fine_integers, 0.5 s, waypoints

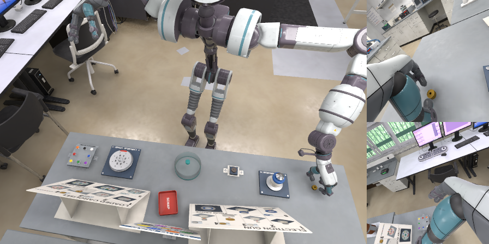R 507 -363 593, 73 23 -64, 1 -94 -33, 119, tips 21 -14 152, 30 130 154, 6 130 155. L 438 753 26, 3 4 -100, -66 -75 -5, 20, tips 24 -30 133, 25 -87 135, 9 -54 93. Camera 1059 344 1104, -53 -26 -81, -42 91 -2
50706,-36311,59330,-25857,1762,-11325,11900,2135,-1361,15190,2992,12957,15361,577,13025,15452,43789,75254,2560,-28944,10936,-208,2031,2399,-2981,13324,2528,-8678,13523,857,-5426,9310

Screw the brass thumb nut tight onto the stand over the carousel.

50706,-36326,59332,-25853,1750,-11322,11900,2124,-1353,15192,2996,12954,15362,572,13022,15453,44252,75620,1587,-28944,10933,-207,2047,2375,-2987,13345,2530,-8684,13520,856,-5495,9318
